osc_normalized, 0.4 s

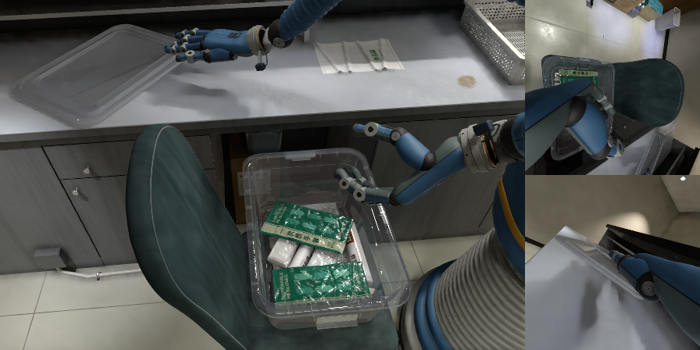R 924 -685 792, 39 -19 -90, 81 -39 44, 32, tips 93 165 119, 46 224 161, 8 222 182, -30 231 155. L 592 -92 964, 70 -71 -9, -30 -41 86, 74, tips 27 -25 198, 37 -125 199, 7 -125 199, -22 -127 194. Camera 834 540 1584, -5 -69 -72, -100 9 -1

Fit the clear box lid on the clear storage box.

[0.003, -0.001, -0.048, 0.000, 0.000, 0.000, 0.58, 0.000, 0.000, 0.000, 0.000, 0.000, 0.000, 0.000, 0.000, 0.000, 0.000, 0.000, 0.000, 0.004, -0.001, -0.051, 0.000, 0.000, 0.000, 0.02, 0.000, 0.000, 0.000, 0.000, 0.000, 0.000, 0.000, 0.000, 0.000, 0.000, 0.000, 0.000]
